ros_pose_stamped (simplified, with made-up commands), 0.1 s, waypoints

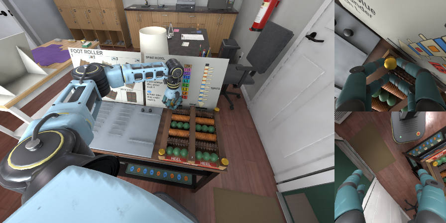R 316 -300 264, 0 0 -100, 16 99 0, 112, tips 19 -66 131, 19 66 131, -19 66 131, -19 -66 131. L 520 272 70, 0 0 -100, 88 -47 0, 18, tips 19 18 130, 19 -16 131, -19 -6 126, -19 4 126. Base. Head 33 49. Camera 119 45 548, 55 36 -75, 55 -84 0
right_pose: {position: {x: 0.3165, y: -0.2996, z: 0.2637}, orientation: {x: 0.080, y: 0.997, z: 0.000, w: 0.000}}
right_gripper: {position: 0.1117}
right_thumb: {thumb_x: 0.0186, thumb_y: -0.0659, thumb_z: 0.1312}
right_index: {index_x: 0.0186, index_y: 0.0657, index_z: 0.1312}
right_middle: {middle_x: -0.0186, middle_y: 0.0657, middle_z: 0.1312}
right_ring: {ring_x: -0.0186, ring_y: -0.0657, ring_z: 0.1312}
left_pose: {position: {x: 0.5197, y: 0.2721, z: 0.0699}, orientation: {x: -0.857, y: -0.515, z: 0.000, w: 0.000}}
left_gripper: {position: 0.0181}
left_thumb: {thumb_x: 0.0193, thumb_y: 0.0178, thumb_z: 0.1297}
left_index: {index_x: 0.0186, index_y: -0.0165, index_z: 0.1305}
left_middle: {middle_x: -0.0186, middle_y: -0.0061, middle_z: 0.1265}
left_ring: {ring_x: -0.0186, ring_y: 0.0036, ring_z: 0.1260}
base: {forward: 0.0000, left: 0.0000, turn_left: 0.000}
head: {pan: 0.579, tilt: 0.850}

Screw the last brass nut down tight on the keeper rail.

right_pose: {position: {x: 0.3162, y: -0.3003, z: 0.2636}, orientation: {x: 0.076, y: 0.997, z: 0.000, w: 0.000}}
left_pose: {position: {x: 0.5141, y: 0.2719, z: 0.0710}, orientation: {x: -0.930, y: -0.367, z: 0.001, w: 0.000}}
left_gripper: {position: 0.0032}
left_thumb: {thumb_x: 0.0183, thumb_y: -0.0062, thumb_z: 0.1187}
left_index: {index_x: 0.0196, index_y: 0.0205, index_z: 0.1065}
left_middle: {middle_x: -0.0186, middle_y: 0.0179, middle_z: 0.1104}
left_ring: {ring_x: -0.0186, ring_y: -0.0204, ring_z: 0.1090}
base: {forward: -0.0002, left: 0.0009, turn_left: -0.001}
head: {pan: 0.575, tilt: 0.851}
